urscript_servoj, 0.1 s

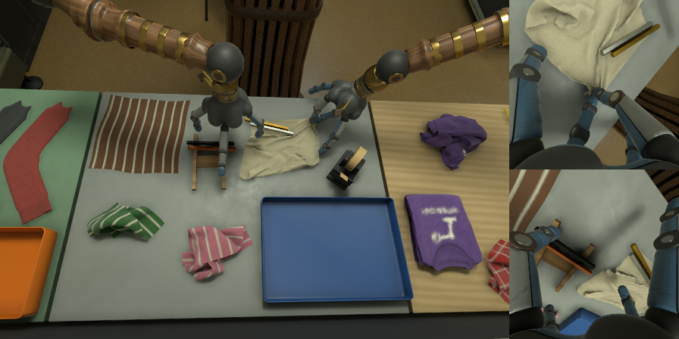R joints 59 57 -117 121 48 -87 -13, 465 -153 64, 0 1 -100, 9 100 1, 165, tips 0 -92 179, 143 0 160, 0 92 179, -146 0 157. L joints 53 82 -147 123 42 -25 -173, 391 143 28, 0 -45 -90, 7 -89 44, 0, tips 0 11 182, 116 0 177, -2 -4 181, -115 0 177. Torso joints 479. Base. Camera 890 -125 800, -37 7 -93, 1 100 7
servoj([1.0279, 0.9963, -2.0502, 2.1117, 0.8370, -1.5112, -0.2281]) # right
rq_move(40) # right
set_thumb([0.000, -0.092, 0.179]) # right
set_index([0.143, 0.000, 0.160]) # right
set_middle([0.000, 0.092, 0.179]) # right
set_ring([-0.146, 0.000, 0.157]) # right
servoj([0.9183, 1.4347, -2.5569, 2.1477, 0.7272, -0.4427, -3.0113]) # left
rq_move(255) # left
set_thumb([0.000, 0.011, 0.182]) # left
set_index([0.116, 0.000, 0.177]) # left
set_middle([-0.002, -0.004, 0.181]) # left
set_ring([-0.115, 0.000, 0.177]) # left
set_torso([0.479])
set_base([0.000, 0.000, 0.0000])

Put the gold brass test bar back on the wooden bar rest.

servoj([0.9754, 0.9544, -2.0434, 2.1277, 0.8094, -1.5537, -0.1505]) # right
set_index([0.147, 0.000, 0.157]) # right
set_ring([-0.146, 0.000, 0.158]) # right
servoj([0.9187, 1.4348, -2.5572, 2.1477, 0.7270, -0.4416, -3.0117]) # left
set_thumb([0.000, -0.021, 0.161]) # left
set_middle([0.000, 0.036, 0.153]) # left
set_ring([-0.116, 0.000, 0.178]) # left
set_base([0.000, 0.000, -0.0002])
